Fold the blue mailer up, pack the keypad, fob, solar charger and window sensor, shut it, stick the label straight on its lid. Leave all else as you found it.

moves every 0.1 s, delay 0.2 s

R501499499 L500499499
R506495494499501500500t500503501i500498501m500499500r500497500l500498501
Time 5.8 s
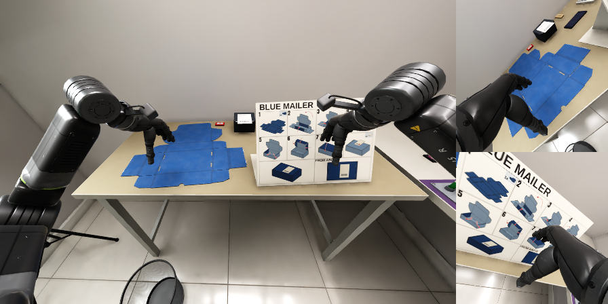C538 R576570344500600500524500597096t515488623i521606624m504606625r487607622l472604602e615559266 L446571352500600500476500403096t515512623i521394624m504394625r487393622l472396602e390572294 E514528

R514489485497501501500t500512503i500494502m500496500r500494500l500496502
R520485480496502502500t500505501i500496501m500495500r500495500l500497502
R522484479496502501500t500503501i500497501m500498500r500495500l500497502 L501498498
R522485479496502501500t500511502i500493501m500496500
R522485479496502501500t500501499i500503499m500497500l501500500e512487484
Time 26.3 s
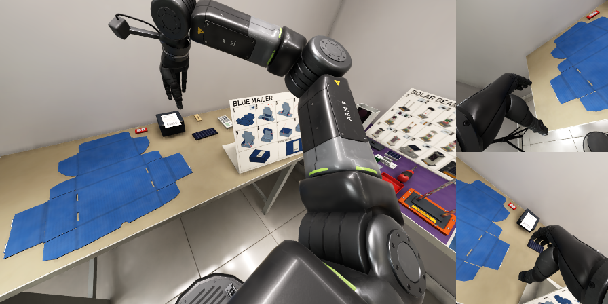C544 R465554367506599488452514587080t514499624i521594625m504594625r487594622l473592608e551521342 L364571269500600500563500422096t515512623i521394624m504394625r487393622l472396602e380574191 E460539

hold
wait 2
R500500499499500500500
R498502497498500501500
R496504493495501503500
R493506489492501505500e499502501
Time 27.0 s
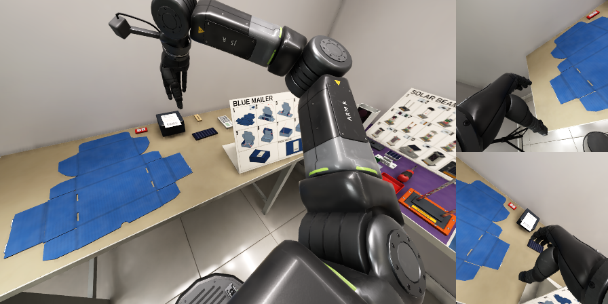C544 R465554366506599487452514587080t514499624i521594625m504594625r487594622l473592608e551521342 L364571269500600500563500422096t515512623i521394624m504394625r487393622l472396602e380574191 E460539

R491508486489502506500e499502501
R488509483486503507500e498505502
R486510480483504509500e498507503
R484510476480506510500e500508503
R483508474477507510500e500509503
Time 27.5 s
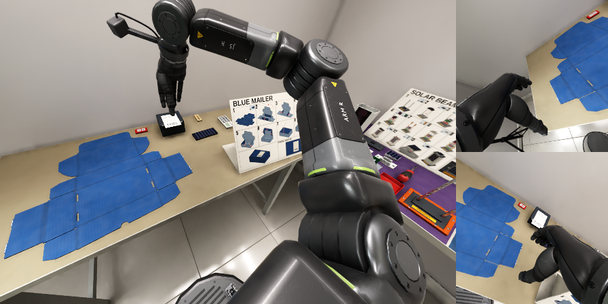C544 R460558360497596471453525585080t514499624i521594625m504594625r487594622l473592608e550522343 L364571269500600500563500422096t515512623i521394624m504394625r487393622l472396602e380574191 E460539

R482506472474509511500e499511504
R480503472471511511500e500512504
R479498472468513511500e499512504
R479495474465515510500e500514504
R479491478462517509500e500515504
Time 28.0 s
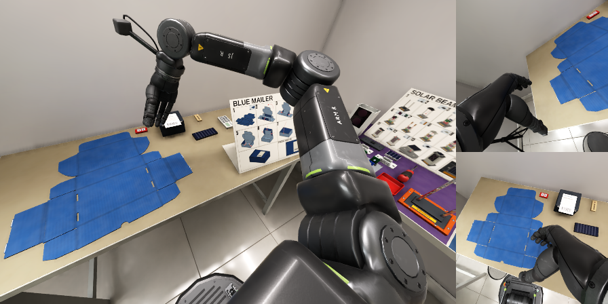C544 R450562346476575438457549576080t515499624i521594625m504594625r487594622l473592608e550528344 L364571269500600500563500422096t515512623i521394624m504394625r487393622l472396602e380574191 E460539

R478487483459519507500e499514505
R478483490456521505500e500513503
R479482499453522504500e498516504
R478482509449524502500e498519504
R478485519445526499500e499518503
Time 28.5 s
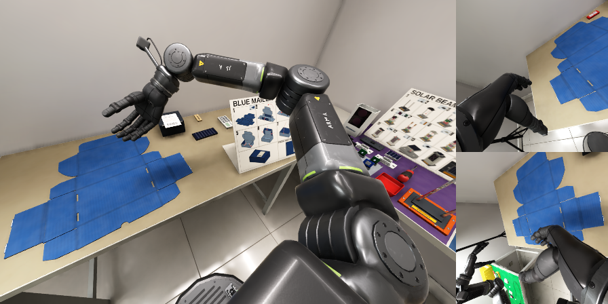C544 R434554333440508420467588534080t515499624i521594625m504594625r487594622l473592608e549535346 L364571269500600500563500422096t515512623i521394624m504394625r487393622l472396602e380574191 E460539

R478487527442527496500e497514502
R480496535438528494500e497516502
R483507540435527492500
R486518543433526491500
R490530542432525490500
